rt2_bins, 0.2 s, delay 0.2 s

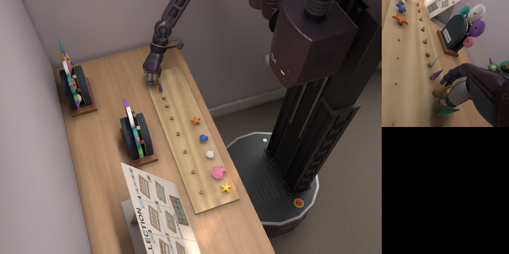R 437 -321 46, 1 0 -100, 70 71 1, 22, tips 12 22 104, 20 57 105, 5 56 105, -8 34 56, -18 33 50. Base. Camera 641 646 1215, -18 -51 -84, -94 34 0

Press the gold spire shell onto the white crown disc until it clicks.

0 128 129 127 128 128 128 185 128 128 128 128 128 128 128 128 128 128 128 128 128 128 128 128 128 128
